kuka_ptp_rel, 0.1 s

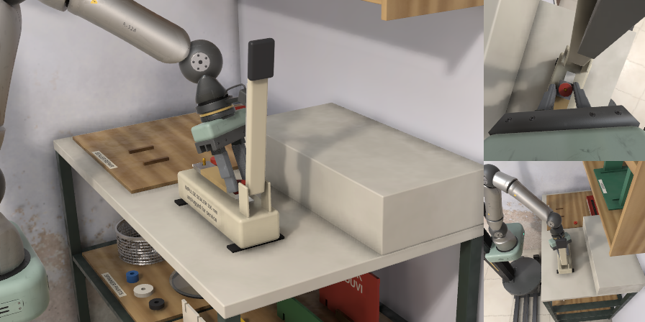R joints -12 13 -41 112 -6 42 42, 464 -240 99, 14 -31 -94, -91 -42 0, 34. Torso joints 393. Base. Camera -122 -1436 645, 41 84 -36, 89 -46 -4

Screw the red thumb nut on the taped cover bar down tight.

PTP_REL {A1 3.89, A2 -1.00, A3 2.73, A4 0.87, A5 4.00, A6 -1.54, A7 -13.53}
